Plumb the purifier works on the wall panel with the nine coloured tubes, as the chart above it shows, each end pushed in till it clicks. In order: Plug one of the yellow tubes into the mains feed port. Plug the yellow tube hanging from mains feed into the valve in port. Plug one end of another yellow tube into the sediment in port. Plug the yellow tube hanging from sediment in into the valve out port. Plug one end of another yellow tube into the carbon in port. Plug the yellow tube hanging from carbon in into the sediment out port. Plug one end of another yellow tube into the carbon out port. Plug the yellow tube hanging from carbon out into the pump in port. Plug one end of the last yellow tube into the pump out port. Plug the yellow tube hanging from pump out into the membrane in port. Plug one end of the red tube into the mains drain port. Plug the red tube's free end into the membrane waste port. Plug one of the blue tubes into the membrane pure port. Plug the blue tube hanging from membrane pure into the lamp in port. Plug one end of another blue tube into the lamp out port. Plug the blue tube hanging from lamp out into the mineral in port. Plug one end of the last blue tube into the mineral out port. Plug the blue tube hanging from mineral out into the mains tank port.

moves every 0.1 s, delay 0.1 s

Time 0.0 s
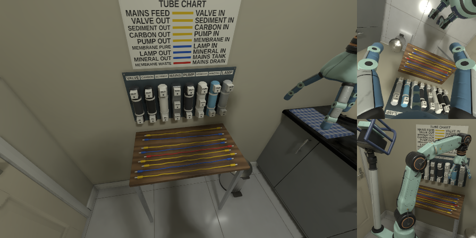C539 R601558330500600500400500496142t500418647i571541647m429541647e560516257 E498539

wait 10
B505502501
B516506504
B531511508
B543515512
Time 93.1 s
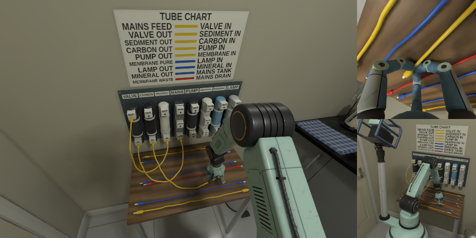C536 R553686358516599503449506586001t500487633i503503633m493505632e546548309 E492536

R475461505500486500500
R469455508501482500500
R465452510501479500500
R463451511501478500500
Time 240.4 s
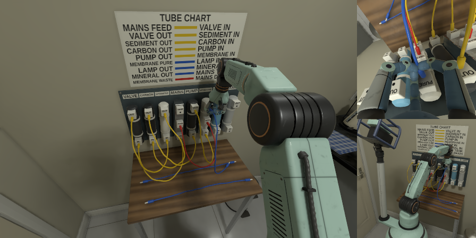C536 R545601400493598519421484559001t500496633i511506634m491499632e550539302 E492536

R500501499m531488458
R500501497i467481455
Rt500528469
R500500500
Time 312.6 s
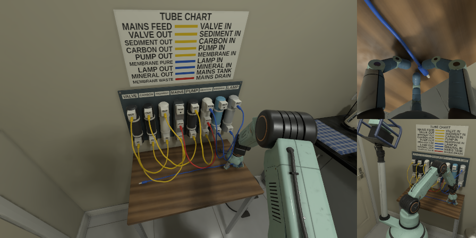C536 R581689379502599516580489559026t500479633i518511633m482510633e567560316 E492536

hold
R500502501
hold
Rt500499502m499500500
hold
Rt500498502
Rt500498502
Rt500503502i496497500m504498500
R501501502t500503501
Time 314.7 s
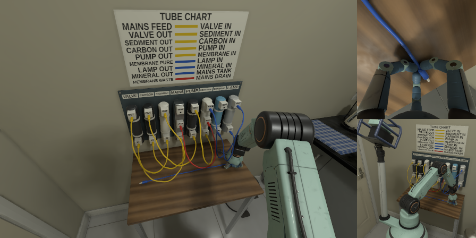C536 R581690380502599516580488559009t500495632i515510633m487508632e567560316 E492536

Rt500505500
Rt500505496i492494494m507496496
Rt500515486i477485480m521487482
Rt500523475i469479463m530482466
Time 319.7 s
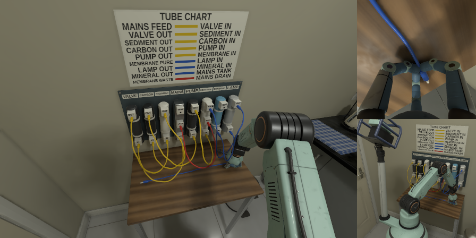C536 R582689380502599516580488559001t500499631i512510632m491504631e567560316 E492536

R510488498
R514486497
R517485496t500516486i478484479m519490482
R520485495t500518483i475483475m522488478
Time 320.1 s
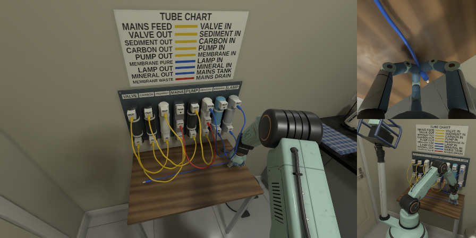C536 R586684379502599517580488559001t500499631i512510632m491504631e569556313 E492536

R523485494t500520480i473481470m524487473
R525486494t500522477i471480465m527485468
R526486493t500524474i469478461m528484464
R527487492t500525473i468478459m529484462
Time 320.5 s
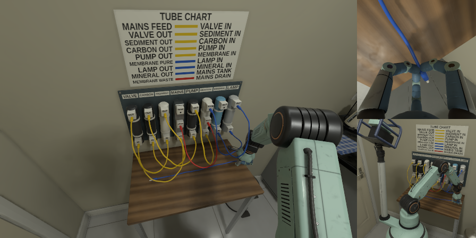C536 R597678376502599517580488559001t500500631i511510632m492504631e574552309 E492536

R529487490
R530489488
R531490485t500524475i469478462m529484464
R531492482t500521479i472479468m526485470
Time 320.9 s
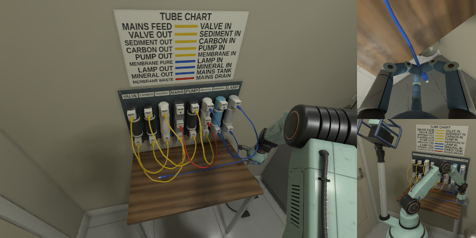C536 R609672372502599517580488559000t500500631i511510632m492505630e580550305 E492536

R531493480t500519482i474481473m523486475
R528495480t500516486i477483479m520488481
R524496483t500513490i481485484m516491486
R517497487
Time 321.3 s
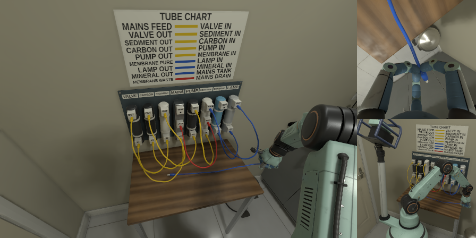C536 R622670363502599517580488559000t500500632i511510633m492504631e585548300 E492536

R511498492
R505499496t500514488m517491485
hold
R500500500
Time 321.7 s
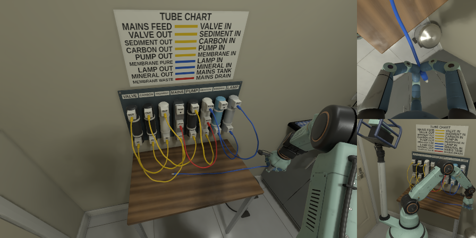C536 R626669360502599516580488559001t500499632i511510633m491504632e587547299 E492536

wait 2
R500497497500499500500
R501493494500498500500
R502487488500497500500
R503482483500495500500
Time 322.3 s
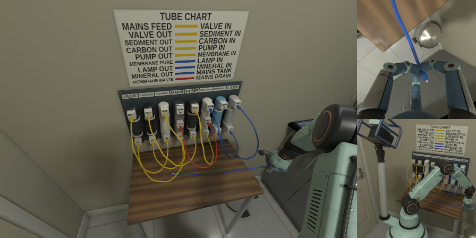C536 R626667358502599516579488561001t500499632i511510633m491504632e586545297 E492536

R503476479499492499500
R503470477499488499500
R502463477498484498500t500515486i479484480m519490482
R501458479498481497500t500518483i476482475m522488478
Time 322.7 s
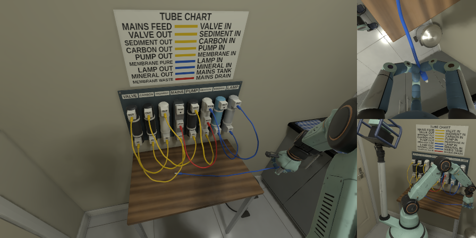C536 R628655349501599516569487572001t500499632i511510633m491504632e583535288 E492536

R499452484497477495500t500520480i473481470m524487473
R497447488497475494500t500522477i471480466m527486469
R495445491497475494500t500524474i469478461m529484464
R493444494498476493500t500526471i468477456m530483459
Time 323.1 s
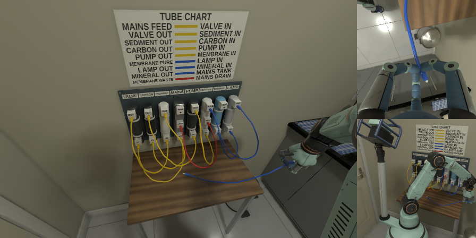C536 R627634343504599514539486591000t500500632i511510633m492504631e574526276 E492536

R491445496499477493500
R488448497500476494500m530483459
R483455500500475495500
R479464503500474496500
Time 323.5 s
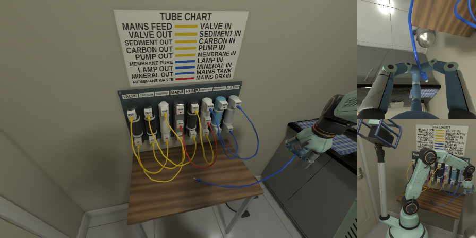C536 R623610341508598516502484599000t500500631i510511632m492504631e564519266 E492536

R473475511500474498500
R468485519500475500500
R464493528500478500500t500524475i470478462m528484465
R462497535500480500500t500521479i472479469m526485471
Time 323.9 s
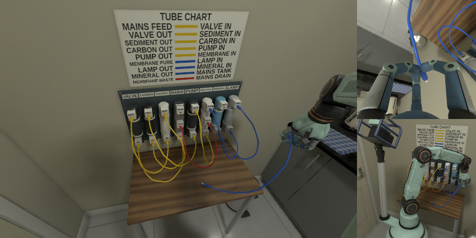C536 R610601347505598519465484592000t500500631i510511632m492504631e560518265 E492536

R461499540500483501500t500518483i475481474m523487476
R462499543500486501500t500517484i476482476m522488478
R464499542500489501500t500520480i473480471m524487473
R465499541500491500500t500522477i471479466m527485468
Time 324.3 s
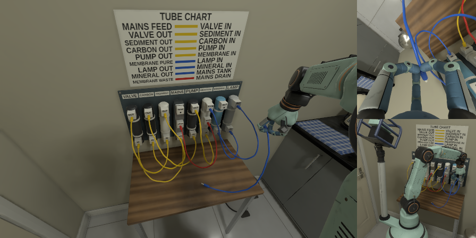C536 R593600364500598519444485581000t500500632i511510633m492504632e561522275 E492536

R468500537501492500500t500524474i469478461m529484464
R471500534501493501500t500522477i471479466m527485468
R475500531501494501500t500524474i469478461m529484464
R477502528500495501500t500522478i471479467m527485469
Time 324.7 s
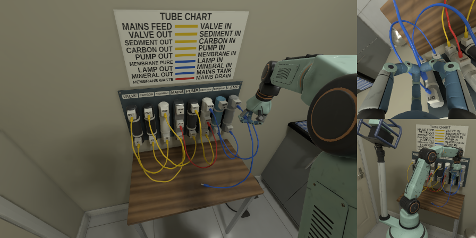C536 R579600380498598519435485574000t500500632i510511633m492504631e560528285 E492536

R479504525500496500500t500519482i474481473m524487475
R482505521501497500500t500516486i478482479m520489481
R485505517501497500500t500514489i481484483m517491485
R488506513t500514488
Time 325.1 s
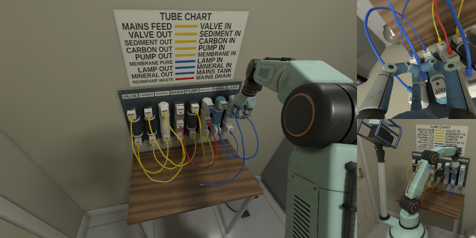C536 R571601390497598519431485570000t500500632i511510633m491504632e558533293 E492536

R492505509500498500500i480484482m518491484
R495503506
hold
R499500500501500501500
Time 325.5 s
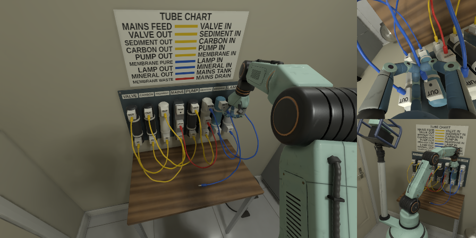C536 R567603394497598518429485569001t500500633i511510634m491504632e558535296 E492536

hold
R500500500500500500500
hold
hold
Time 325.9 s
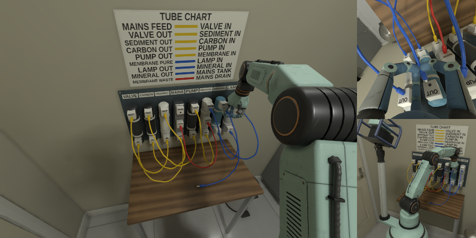C536 R567603394496598519429484569001t500500633i511510634m491504632e558535296 E492536

hold
hold
R500497505500495500500
R500496509500490500500
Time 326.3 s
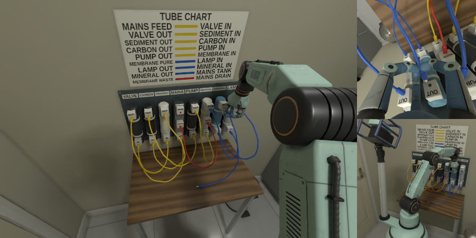C536 R567603394496598519428484568001t500500633i511510634m491504632e558536297 E492536

R500497510
R499498508500497500500
R498497507500499500500
R499498507
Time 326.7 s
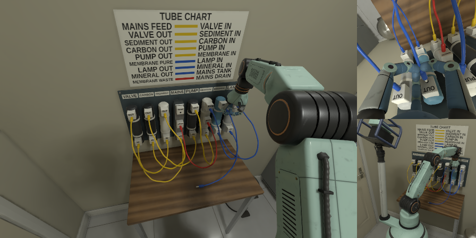C536 R567602398494598519423484561001t500500633i511510634m491504632e559539300 E492536

R499499508
R498499510
R497500513t500518483i476483476m521489479
R497501515t500520480i474481471m524488474
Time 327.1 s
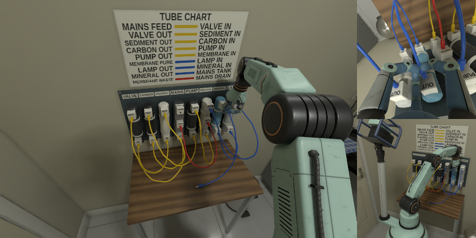C536 R566601401494598518422484561001t500499633i511510634m491503632e559543304 E492536

R496500517t500523477i471480466m527487470
R496500520t500526473i469480461m529486465
R496500517t500528470i467479456m530486460
R497500514t500529468i466480453m531486457
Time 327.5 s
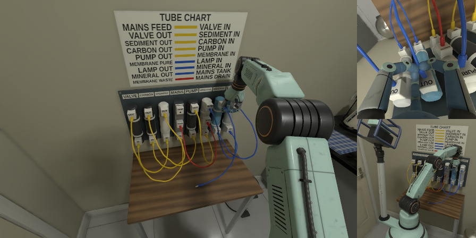C536 R566601405494598518423484561001t500497633i512506634m491500632e559547309 E492536

R499501506
R500501498
R501500495i466481454
R501500494t500528469i467480455
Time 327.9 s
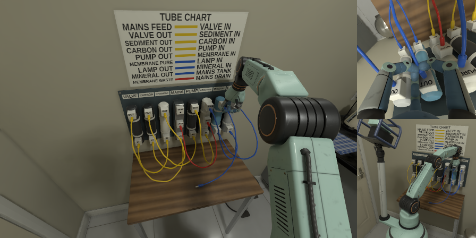C536 R566601402494598519423483562000t500499632i511507633m491501632e559543304 E492536

R500500495
Ri467479455m532484457
hold
hold
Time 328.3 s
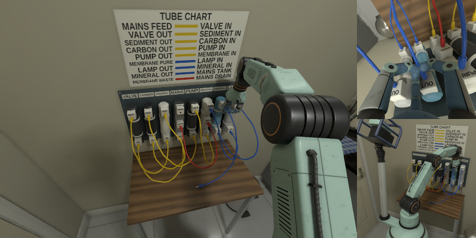C536 R566601401494598519423484562000t500501632i510508633m492503632e559542303 E492536

R500499499500500500500
hold
hold
hold
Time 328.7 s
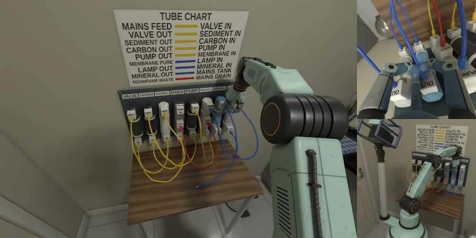C536 R566601402494598519423483562000t500501632i510508633m492503632e559542303 E492536

Rt500524472i468479458m530485460
R500500496t500511485i477484476m521490477
Rt500490498i496495494m502501495
R501499496499499499500t500479500i507502499m491508500
Rt500479501i507504500m489510501
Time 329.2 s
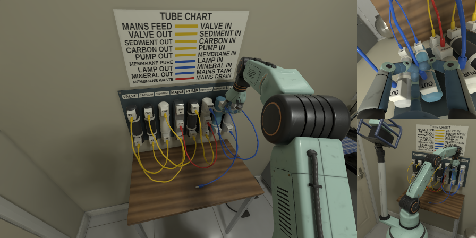C536 R566602401494598518423484562006t500492631i512509632m490502630e559542302 E492536

Rt500482502i508502500m489511503
Rt500495501m492508502
R499501501500500500500t500501500i501500500m495505501
hold
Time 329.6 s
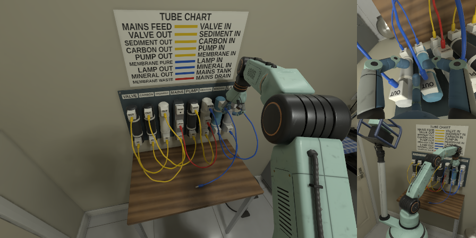C536 R567601401495598518423484562030t500477633i519511632m479512632e559542303 E492536

Rm499503501
R499499499m501502501
R500498498m502502501
R501496495m503501500
R501493489m504501499
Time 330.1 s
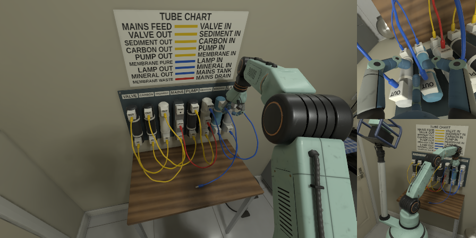C536 R567601400495598518423484562030t500479633i519510632m478513634e559541301 E492536

R503490480m504500499
R505489469500499500500m502498499
R506492458500496500500m501497500
R505498448500492500500
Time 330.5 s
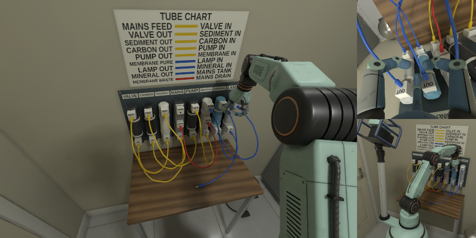C536 R568597389494598519422484560027t500479633i519510632m481513633e558530289 E492536

R503505442499488499500
R501513440499482498500
R497522442499478498500
R495531445498476498500
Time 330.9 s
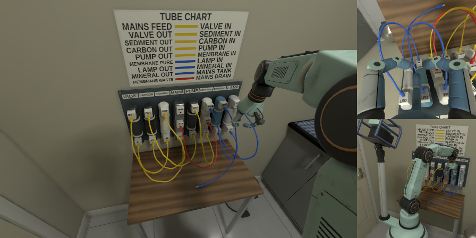C536 R569600365492598518410485542027t500479633i519510632m482511633e555519268 E492536

R494538449498474498500
R495544455498474498500
R495549461499474498500
R496554466499473498500
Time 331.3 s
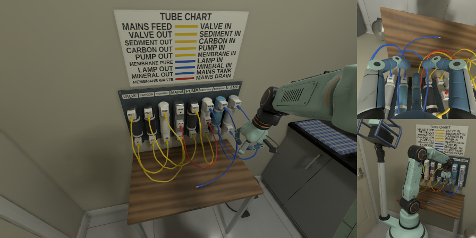C536 R567618343489599513401488505027t500479633i519510632m482511633e553517260 E492536

R495557473499473498500
R491559480499474498500
R485558489499475498500
R478556498500476499500
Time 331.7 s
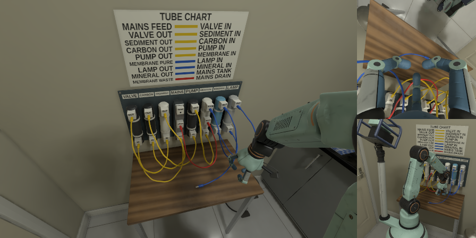C536 R564643332488599507406491467027t500479633i519510632m482511633e555520270 E492536

R471552505500478499500
R465544512500483499500
R461534518500489499500
R459524522501494500500
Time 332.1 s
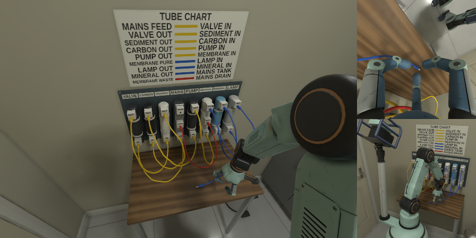C536 R550664335488599503420492441027t500479633i519510632m482511633e552529288 E492536

R461516523501497500500
R467509521
R474504518
R481502513
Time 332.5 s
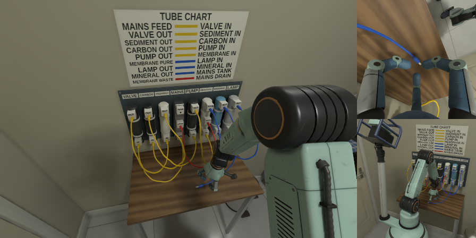C536 R535671344489599503423493437027t500479633i519510632m482511633e546535296 E492536

R489501508
R495500504
hold
hold
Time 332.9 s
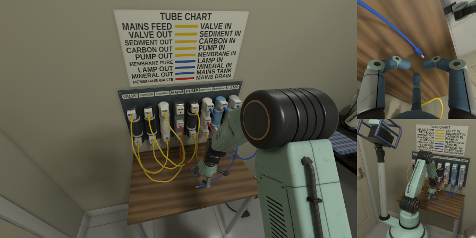C536 R531671347488599503422493437027t500479633i519510632m482511633e544536297 E492536

hold
Rm500499499
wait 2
R502507500500499500500
R504516501500498500500
